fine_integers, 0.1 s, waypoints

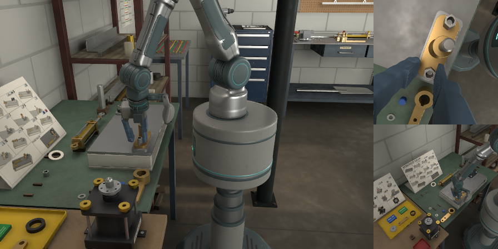R 336 212 932, 1 -22 -98, -99 -12 1, 30. Base. Camera 69 1198 1441, 10 -91 -41, -99 -11 0
33585,21194,93230,22348,-19684,2320,2983,0,0,0

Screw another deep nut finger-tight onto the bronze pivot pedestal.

33466,21184,93534,24790,-17253,2025,2983,-24,28,-6
